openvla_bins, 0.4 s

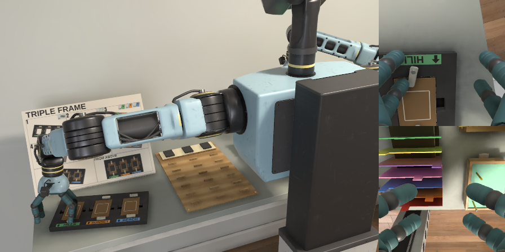R 369 -108 1328, 5 90 43, 95 -18 27, 45, tips 19 -30 115, 19 30 115, -19 30 115, -19 -30 115. L -399 271 1103, -1 98 21, -100 0 -5, 78, tips 19 47 131, 19 -47 131, -19 -47 131, -19 47 131. Base. Camera 726, -5 -90 -42

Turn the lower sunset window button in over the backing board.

128 128 128 128 128 128 102 128 128 128 128 128 128 128 128 128 128 128 128 127 128 129 128 128 128 179 128 128 128 128 128 128 128 128 128 128 128 128 128 128 128
